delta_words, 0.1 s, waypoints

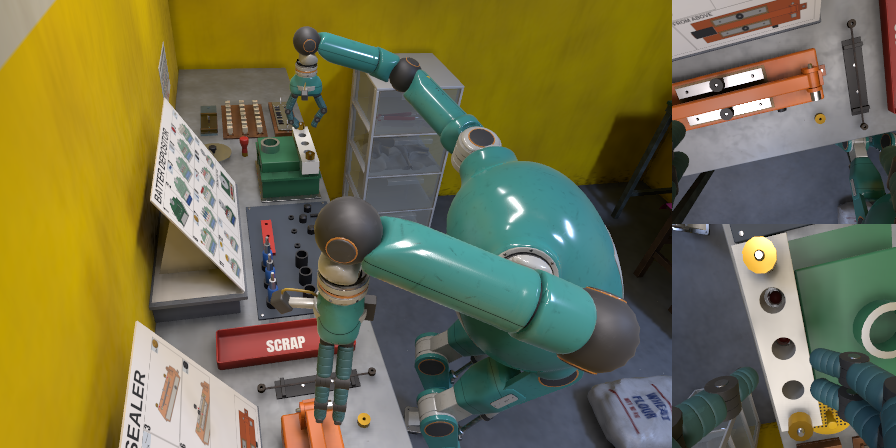R -47 667 1285, 1 100 1, -100 1 -5, 35, tips 0 -26 145, 12 25 147, -12 26 147. L 35 561 392, 0 100 0, 8 0 100, 126, tips 0 75 145, 12 -74 147, -12 -74 147. Base. Camera 862, 4 63 78, 100 -7 0

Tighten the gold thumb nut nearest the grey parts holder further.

R right 8 up 1 near 36 tipnear 1 ccw 47 tipright 1 open 1t500500500i500501500m500500500 L right 0 B500500500
